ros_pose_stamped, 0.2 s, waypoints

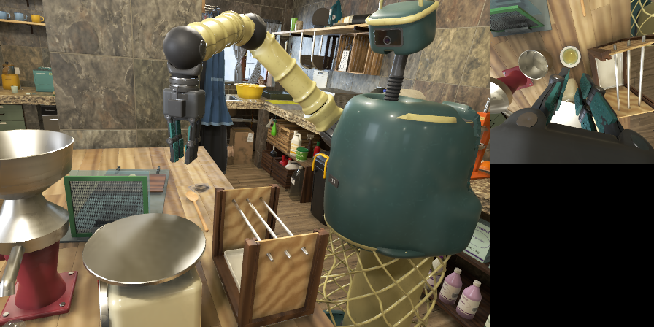R 707 148 332, 0 0 -100, -89 45 0, 22. Base. Camera 744 831 557, -25 -91 -34, -97 24 8
pose: {position: {x: 0.7066, y: 0.1483, z: 0.3317}, orientation: {x: 0.524, y: -0.852, z: 0.000, w: 0.002}}
gripper: {position: 0.0219}
base: {forward: 0.0000, left: 0.0000, turn_left: 0.000}

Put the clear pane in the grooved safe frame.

pose: {position: {x: 0.7566, y: 0.1361, z: 0.3315}, orientation: {x: 0.452, y: -0.892, z: -0.001, w: -0.002}}
base: {forward: 0.0001, left: 0.0000, turn_left: 0.000}
